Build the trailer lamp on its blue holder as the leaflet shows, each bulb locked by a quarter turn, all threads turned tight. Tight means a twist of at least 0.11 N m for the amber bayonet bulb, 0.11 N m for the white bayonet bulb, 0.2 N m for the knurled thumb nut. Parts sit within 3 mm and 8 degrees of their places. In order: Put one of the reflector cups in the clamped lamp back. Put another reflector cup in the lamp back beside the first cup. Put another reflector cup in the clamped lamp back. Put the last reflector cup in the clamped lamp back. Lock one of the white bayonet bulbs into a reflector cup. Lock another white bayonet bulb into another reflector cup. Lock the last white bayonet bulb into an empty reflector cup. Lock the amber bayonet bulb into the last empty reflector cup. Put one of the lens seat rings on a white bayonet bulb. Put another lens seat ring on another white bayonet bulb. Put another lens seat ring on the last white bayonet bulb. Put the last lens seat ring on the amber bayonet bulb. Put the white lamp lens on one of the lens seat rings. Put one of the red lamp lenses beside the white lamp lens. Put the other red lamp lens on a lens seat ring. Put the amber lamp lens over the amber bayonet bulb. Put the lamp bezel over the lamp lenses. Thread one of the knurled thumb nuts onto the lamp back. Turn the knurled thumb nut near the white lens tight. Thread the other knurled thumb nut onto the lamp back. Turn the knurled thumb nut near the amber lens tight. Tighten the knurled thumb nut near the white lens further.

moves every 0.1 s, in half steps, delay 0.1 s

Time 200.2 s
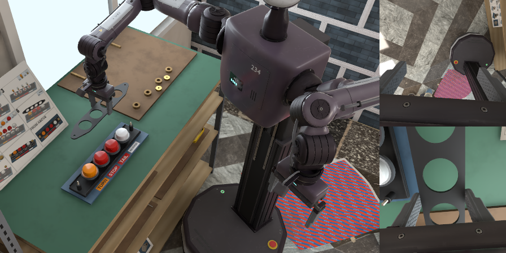C547 R426789530500600501412500547066e467696589 L566712383500600500439500579110e632639421

R528498375
R527498377
R526500384
R523506405e476504416
R519512431e483502432
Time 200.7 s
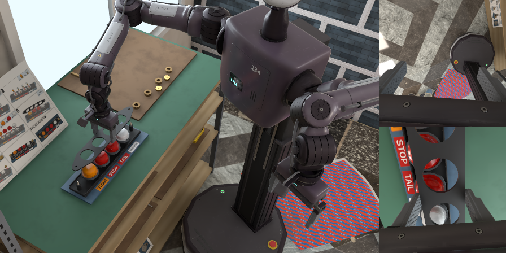C547 R433789497500600501412500547066e455697565 L566712383500600500439500579110e632639421

R509518465
R504522493
R500514503
hold
hold
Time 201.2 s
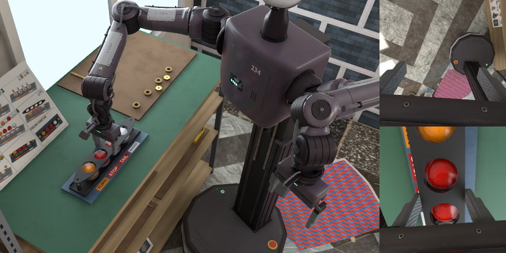C547 R435794490500600500412500547066e453698556 L566712383500600500439500579110e632639421

hold
hold
hold
R500498503
R499498504
hold
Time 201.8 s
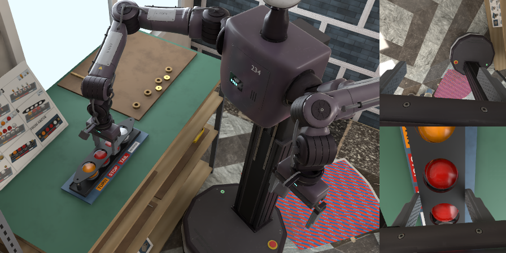C547 R435794490500600500412500547066e453698556 L566712383500600500439500579110e632639421

hold
hold
R501500501
hold
R501502501
R501506501
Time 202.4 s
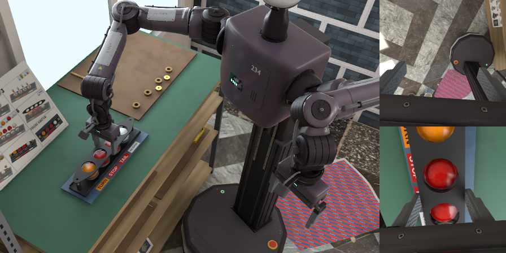C547 R434794490500600500412500547066e453698556 L566712383500600500439500579110e632639421

R503510503
R501510501
R501508501
R503508503
R502512504
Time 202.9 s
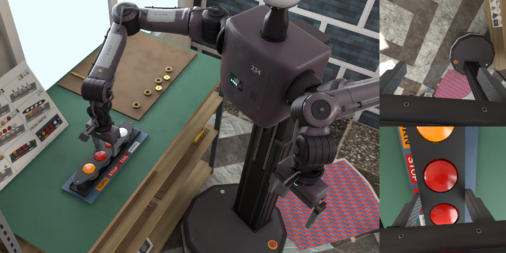C547 R435797490500600500412500547066e453699556 L566712383500600500439500579110e632639421

R500516503
R500498503500500500500
R500498503
hold
hold
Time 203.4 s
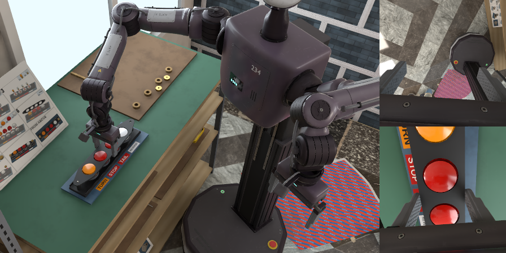C547 R434797490501600500412500547066e453700555 L566712383500600500439500579110e632639421

hold
hold
hold
R500500503
hold
